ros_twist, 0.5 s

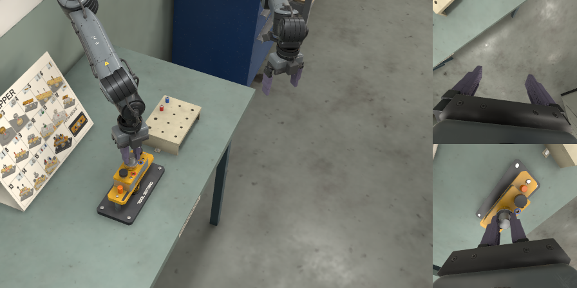R 468 -461 161, 0 0 -100, -3 100 0, 25. L 490 29 293, 0 0 -100, 0 100 0, 94. Base. Camera 1588 -898 1461, -58 38 -72, 47 88 8

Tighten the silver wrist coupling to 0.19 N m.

right_twist: {linear: {x: 0.002, y: 0.000, z: 0.002}, angular: {x: 0.00, y: 0.00, z: 0.95}}
right_gripper: {position: 0.032}
left_twist: {linear: {x: 0.000, y: 0.000, z: 0.000}, angular: {x: 0.00, y: 0.00, z: 0.00}}
left_gripper: {position: 0.094}
cmd_vel: {linear: {x: 0.000, y: 0.000}, angular: {z: 0.000}}
